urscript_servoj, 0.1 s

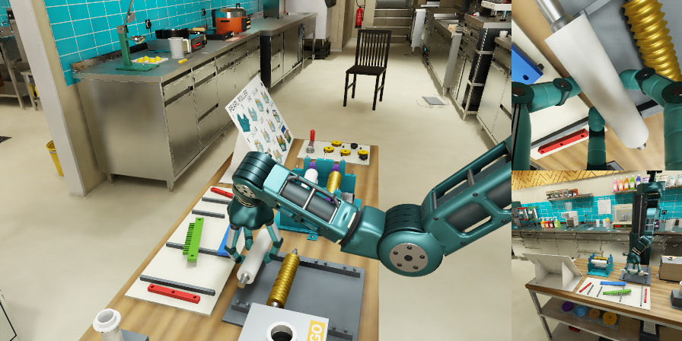R joints 30 31 83 -33 -89 -129, 481 -303 77, 1 -1 -100, -4 100 -1, 38, tips 0 -24 150, 29 17 153, -20 12 150. Torso joints 717. Base. Camera 554 308 603, -13 -88 -47, -99 16 -3
servoj([0.5287, 0.5363, 1.4418, -0.5754, -1.5494, -2.2484])
rq_move(190)
set_thumb([0.000, -0.024, 0.150])
set_index([0.029, 0.017, 0.153])
set_middle([-0.020, 0.012, 0.150])
set_torso([0.717])
set_base([0.000, 0.000, 0.0000])

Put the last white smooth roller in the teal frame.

servoj([0.6286, 0.6029, 1.4835, -0.5226, -1.6022, -2.3934])
rq_move(215)
set_thumb([0.000, -0.016, 0.146])
set_index([0.007, 0.004, 0.143])
set_middle([-0.008, 0.004, 0.144])
set_base([0.000, 0.000, -0.0003])
